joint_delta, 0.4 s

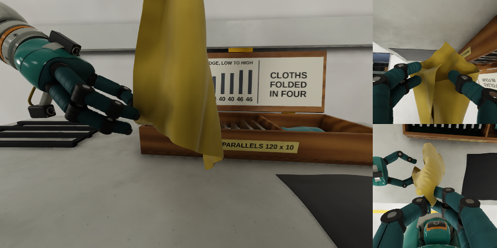R joints 154 40 -96 83 137 -92 155, 399 25 344, 0 -2 -100, 9 -100 2, 0, tips 0 -9 146, 12 2 148, -12 0 147. L joints 102 88 -95 123 -24 32 9, 406 103 130, 1 -85 -53, 100 1 2, 39, tips 0 28 145, 12 -28 146, -12 -28 146. Torso joints 440. Base. Head 5 16. Camera 197 8 176, 96 8 -28, 9 -100 0

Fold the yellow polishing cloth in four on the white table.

R500500500500500500500501t500509495i500491496m500493496 L500500500500500500500487t500493500i500507500m500507500 B500500500
